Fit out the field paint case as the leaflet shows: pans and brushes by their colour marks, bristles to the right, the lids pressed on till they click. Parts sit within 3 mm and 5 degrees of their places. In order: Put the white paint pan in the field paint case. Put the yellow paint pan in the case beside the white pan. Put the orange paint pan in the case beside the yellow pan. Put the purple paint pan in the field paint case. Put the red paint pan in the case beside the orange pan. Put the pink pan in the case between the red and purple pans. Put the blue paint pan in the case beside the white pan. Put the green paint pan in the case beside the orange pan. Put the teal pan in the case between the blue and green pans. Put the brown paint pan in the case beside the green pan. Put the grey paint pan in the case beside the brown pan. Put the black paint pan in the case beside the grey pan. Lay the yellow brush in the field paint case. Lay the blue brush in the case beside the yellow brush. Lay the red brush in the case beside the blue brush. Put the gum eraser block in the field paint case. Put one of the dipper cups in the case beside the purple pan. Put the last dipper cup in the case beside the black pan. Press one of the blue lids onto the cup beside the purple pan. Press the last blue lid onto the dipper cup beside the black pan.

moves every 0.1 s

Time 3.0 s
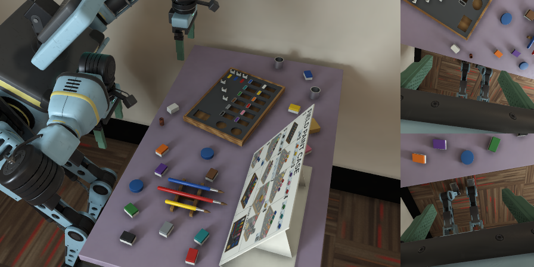C546 R432711454501600500477500403110e411669381 L484689521500600500477500403110e457658591

L500500500500500500460
L498507502500502500460
L495518505500505500460
L492531508500509500464
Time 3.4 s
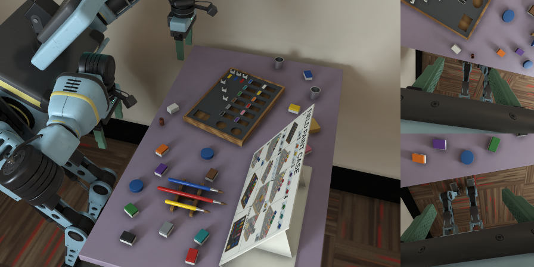C546 R432711454501600500477500403110e411669381 L482695523501600500471500404067e457660593

L490540510500512500500
L488544511500513500500e500520521
L487545512500513500500e499520520
L487546512500514501500e499522519
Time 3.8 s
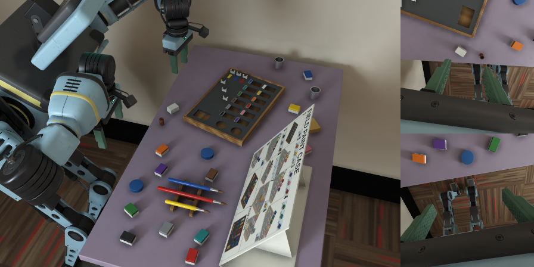C546 R432711454501600500477500403110e411669381 L477714528501600500453500412053e457669601

L487547512500514501500e499523518
L487546512500513500500e498522517
L487545512500513500500e498522514
L488546511500514500500e498523513
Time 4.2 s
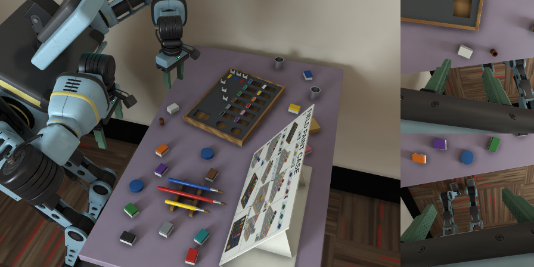C546 R432711454501600500477500403110e411669381 L471735533500600500436500424053e457679609

L490546509500514500500e499523510
L493540507500511500500e499519508
L496532504500507500500e501515502
L498520501500504500500e501507501
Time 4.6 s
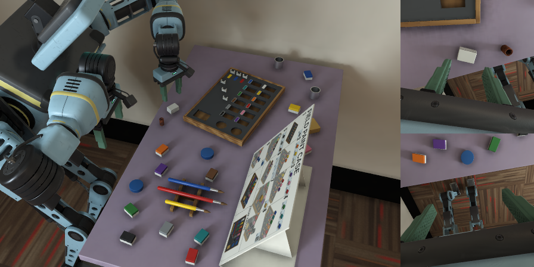C546 R432711454501600500477500403110e411669381 L469751536500600500425500434053e456688612

L500508500e501503499
L500501500
hold
hold
L501508500
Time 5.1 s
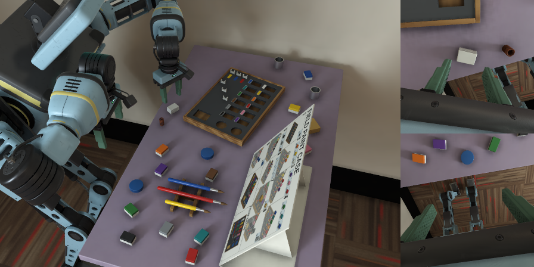C546 R432711454501600500477500403110e411669381 L469752536500600500425500434053e457689612

L502521500
L502528501
L501527501
L500518500
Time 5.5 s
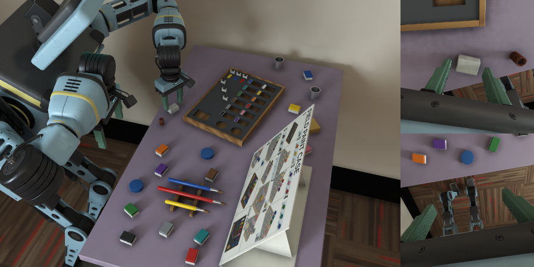C546 R432711454500600500477500403110e411669381 L469762536500600500425500434053e458694612

L500507500500500500500
L500501500
L500500500500500500460
L500500500500500500460
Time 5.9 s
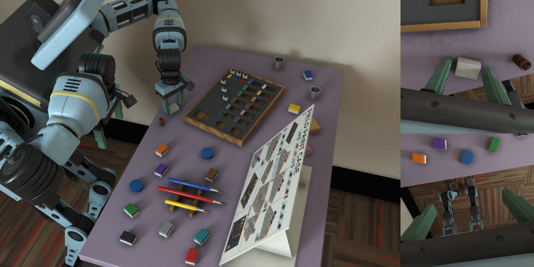C546 R432711454501600500477500403110e411669381 L469764536500600500425500434047e458695611

L500500500500500500460
L500500500500500500462
hold
hold
L500487500e499490501
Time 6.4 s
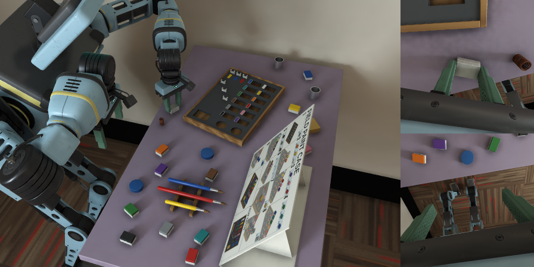C546 R432711454501600500477500403110e411669381 L469764536500600500425500434037e458695611

L500474500500499500500
L500470500500493500500
L501473502500487501500
L504477504500483501500
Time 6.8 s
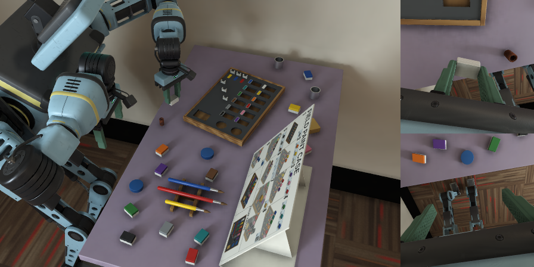C546 R432711454501600500477500403110e411669381 L469753536500600500432500427037e456689612

L506479508500482500500
L509483512501483500500
L511488515500483500500
L513493518500482500500
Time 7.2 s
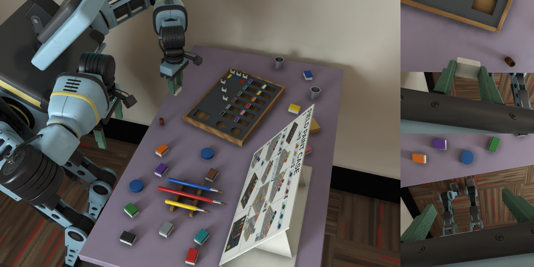C546 R432711454501600500477500403110e411669381 L473745541500600500454500411037e453687616

L514497519500482500500e490497510
L514499519501483500500e491499510
L514500519501483499500e492503509
L514500520500482500500e491504510
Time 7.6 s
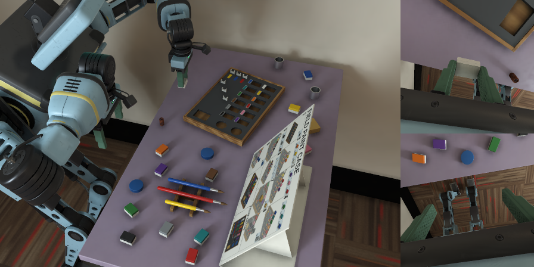C546 R432711454501600500477500403110e411669381 L479744548500600500476500403037e449688621

L514500519500482500500e491503510
L513500519500483500500e492503508
L514500519501483500500e493501507
L514500519501482500500
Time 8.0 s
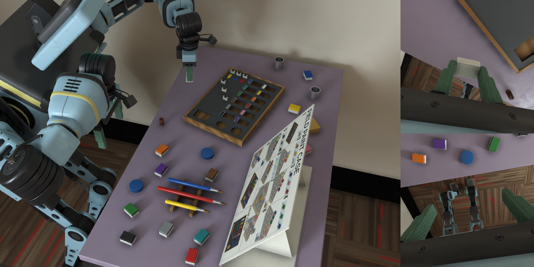C546 R432711454501600500477500403110e411669381 L485744558499600500506500400037e445689624

L514500519500483499500
L514500519500486499500
L512500517500490500500
L507500510500495500500
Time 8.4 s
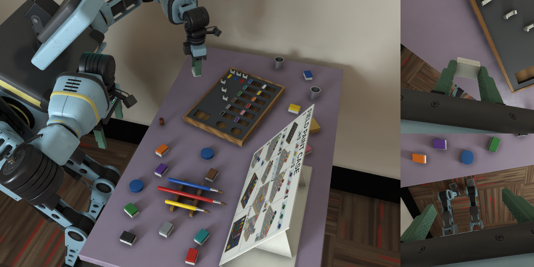C546 R432711454501600500477500403110e411669381 L491744565500600500526500403037e443690627

hold
hold
hold
B501502496
